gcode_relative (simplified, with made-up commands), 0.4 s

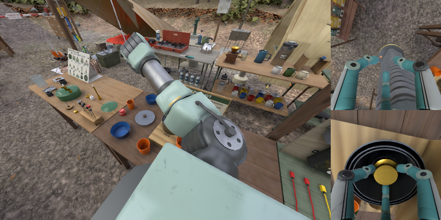R 264 -510 80, 0 0 -100, -34 -94 0, 57, tips 0 -36 146, 32 18 146, -32 18 146. L 353 330 383, 0 0 -100, 86 -50 0, 40, tips 0 28 147, 24 -14 147, -24 -14 147. Base. Head -59 45. Camera 67 -70 673, 36 -61 -71, -86 -51 0

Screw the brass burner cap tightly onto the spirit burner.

T1 G91 G1 X-0.1 Y0.4 Z0.0 A-0.1 B0.2 C29.2 S60.5
T1 M100 (thumb) 0.0 -2.7 0.2
T1 M100 (middle) -1.3 0.4 1.0
T2 G91 G1 X0.0 Y0.0 Z0.0 A0.0 B0.0 C0.0 S40.4
